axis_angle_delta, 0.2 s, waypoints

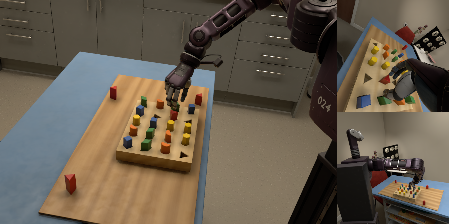R 230 -440 99, 1 -2 -100, 84 54 0, 34, tips 13 16 105, 20 63 105, 5 63 105, -8 34 55, -18 34 48. Base. Camera 607 353 675, -33 -75 -58, -93 35 8

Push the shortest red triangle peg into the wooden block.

position: -3.6 -2.6 0.2; rotation: 0.02 0.02 -1.00 15.5; gripper: 3.5; thumb: 0.0 0.0 0.0; index: 0.0 0.0 0.0; middle: 0.0 0.0 0.0; ring: 0.0 0.0 0.0; little: 0.1 -0.1 0.2
base: 0.0 0.0 0.0
